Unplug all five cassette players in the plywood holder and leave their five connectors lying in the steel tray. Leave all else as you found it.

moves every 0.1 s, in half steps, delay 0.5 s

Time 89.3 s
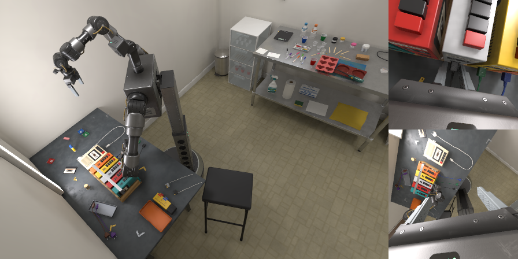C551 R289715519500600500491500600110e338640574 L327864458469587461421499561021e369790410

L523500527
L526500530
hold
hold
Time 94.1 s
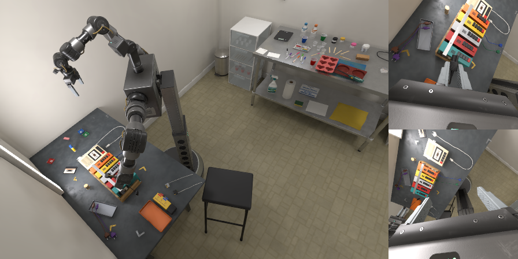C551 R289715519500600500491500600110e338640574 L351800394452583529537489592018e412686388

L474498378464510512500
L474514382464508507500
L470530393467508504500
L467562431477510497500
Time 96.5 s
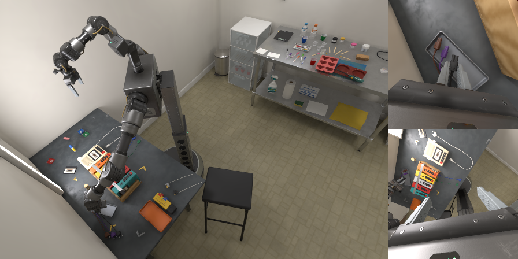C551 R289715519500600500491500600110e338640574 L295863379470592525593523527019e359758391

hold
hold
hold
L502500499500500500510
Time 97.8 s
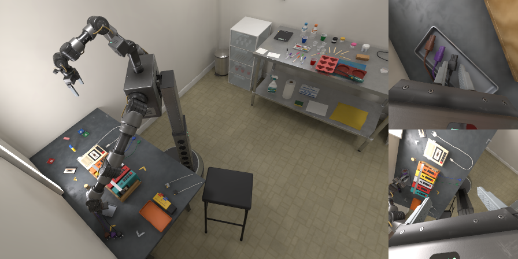C551 R289715519500600500491500600110e338640574 L294873380471593524594522526027e348767400

L516406497490486507504
L512402503485480511500
L513404514484476514503
L514410537488472516500
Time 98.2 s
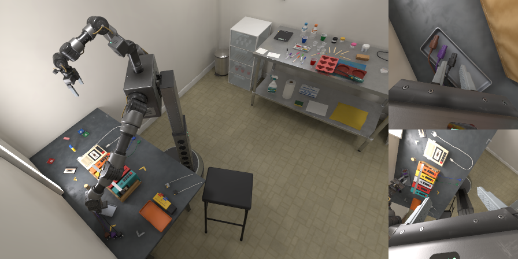C551 R288715519500600500491500600110e338640574 L295865379470593522593523530032e355761394

L517422558490472517500
L520444579496468519500
L518462590500464520500
L517480593504464520500
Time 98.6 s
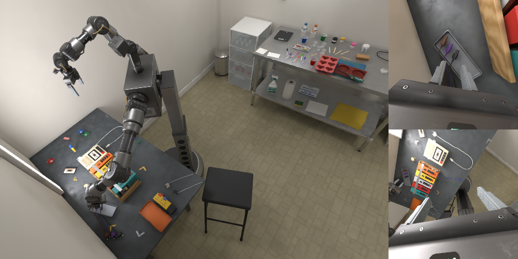C551 R289715519500600500491500600110e338640574 L298846378463592510587531538038e371747383

L517488589507464516500
L516496580509464516500
L515500574511462515500
L514502570513462514500
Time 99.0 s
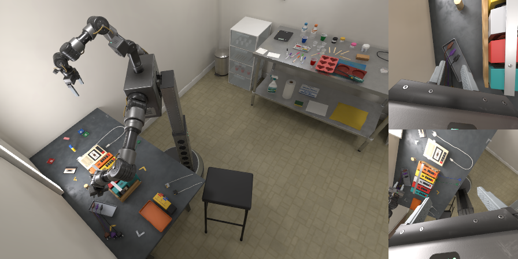C551 R289715519500600500491500600110e338640574 L302832390452587495573543553039e384735379

L512502567515464513500e478536510
L511502563514464511500e477542512
L508502562514464511500e478550514
L507504560516462511500
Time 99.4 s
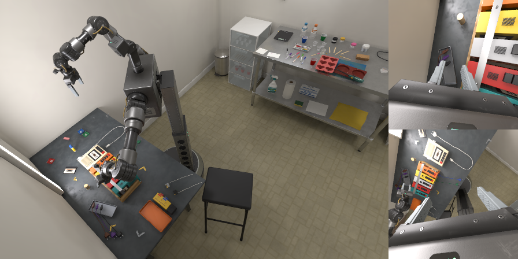C551 R289715519500600500491500600110e338640574 L305830407444582486552548571039e385736379

L505504557516464511500
L505504555516462511500
L503504551515462509500
L501502552517462508500
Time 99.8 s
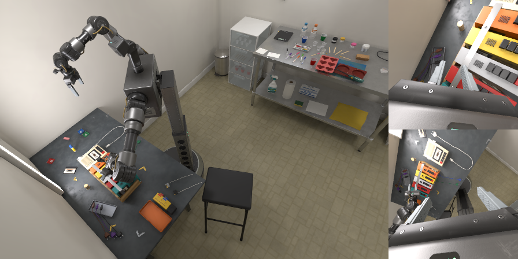C551 R289715519500600500491500600110e338640574 L307830419442579478527544586039e382744381

L499502553517464508500
L503504556518464505500
L504504557518464505500
L509506564521464504500
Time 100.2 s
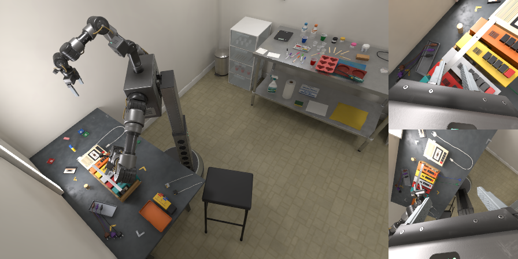C551 R289715519500600500491500600110e338640574 L308831430443577472502535594039e378755385

L507502565521466504500
L512504571524466500500
L514506577526468499500
L522514584528470499500
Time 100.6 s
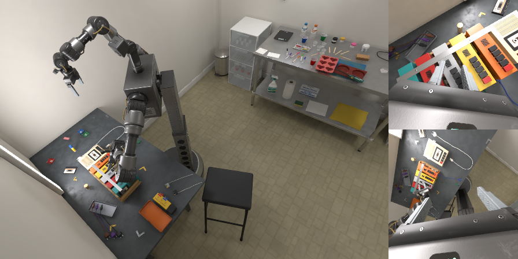C551 R289715519500600500491500600110e338640574 L309832441447578468476523594039e373767391

L526522589528472499500
L533542584526470495500
L533562570521468493500
L520582535509468491500
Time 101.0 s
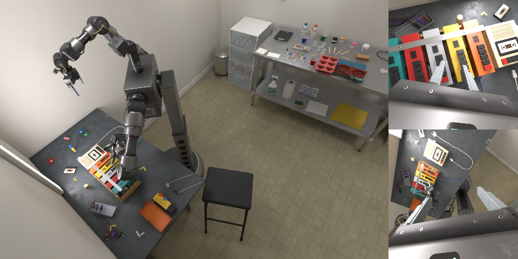C551 R289715519500600500491500600110e338640574 L311832454454583468454508588039e369779400

L503592503498470495500
L489588481488476499500
L482576475487484501500
L480560474487490501500
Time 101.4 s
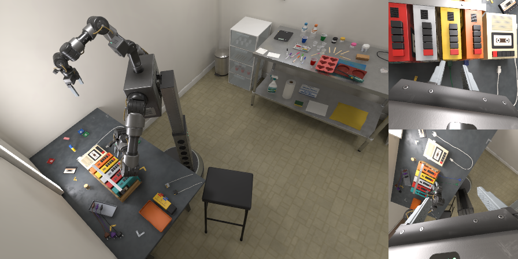C551 R289715519500600500491500600110e338640574 L316839471461589475437494577039e367791412

L485546480490496502500
L492526488
L496510495498500501500
L499500498
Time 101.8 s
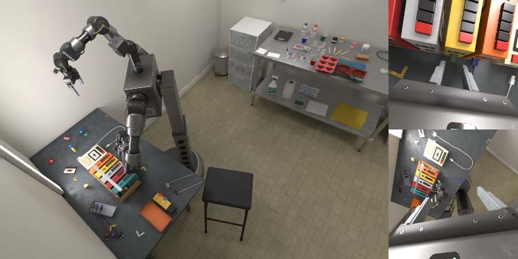C551 R289715519500600500491500600110e338640574 L316856472469589466423497564039e367797420

hold
hold
L500500500500500500462
hold
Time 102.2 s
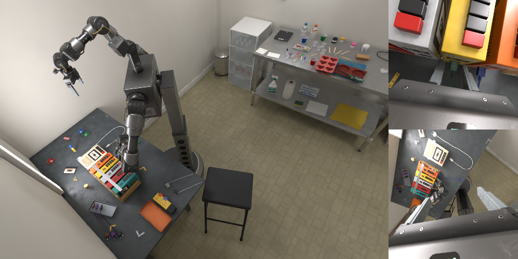C551 R289715519500600500491500600110e338640574 L313864468469587460421500562039e363798422

hold
hold
hold
hold
L505500502
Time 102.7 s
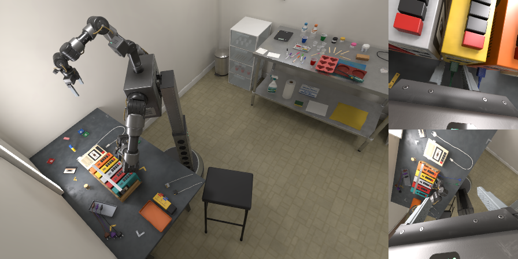C551 R289715519500600500491500600110e338640574 L313864468470587460421500561039e364798422

L511500510
L517500519
L525500526
L535490524
L543476509
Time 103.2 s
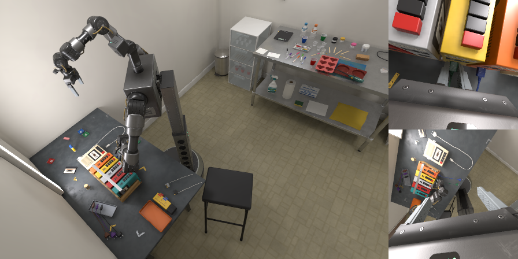C551 R289715519500600500491500600110e338640574 L313864468469587461421500561019e364798423

L553464485502502499500
L560464473505506498500
L563470470509508496500
L559480474511510495500
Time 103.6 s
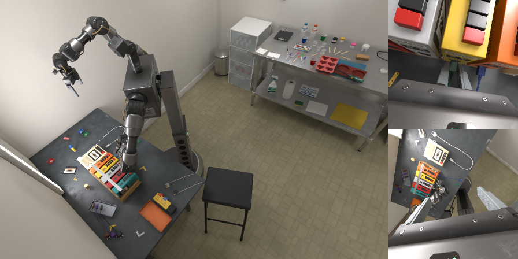C551 R288715519500600500491500600110e338640574 L314864469469586460421500561019e361797423

L544488485508508499500
L522494495
L504498500502500499500
hold
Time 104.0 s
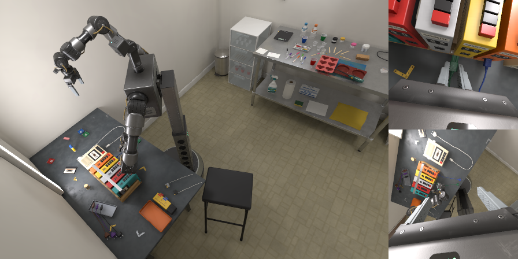C551 R289715520500600500491500600110e338640574 L324858469469587462422499563019e363794417

hold
hold
hold
hold
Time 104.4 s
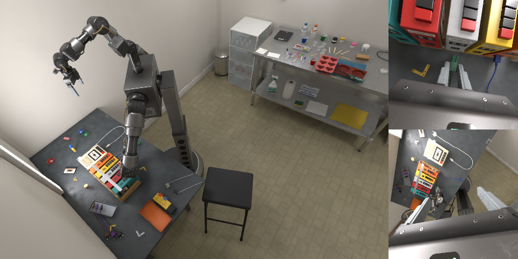C551 R289715519500600500491500600110e338640574 L333855465468589469426497567019e367788409

L525498493508508499500
L549496487518518496500
L565496480528524494500
L566496482532526493500
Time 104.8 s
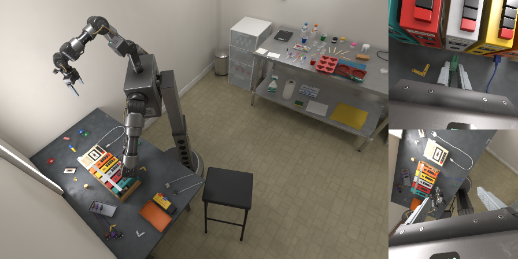C551 R289715519500600500491500600110e338640574 L333855465469590469425497566019e368789409

L565494484532528493500e563424435
L559490489530530493500e554422443
L554488494531530495500e545420449
L550486495531528495500
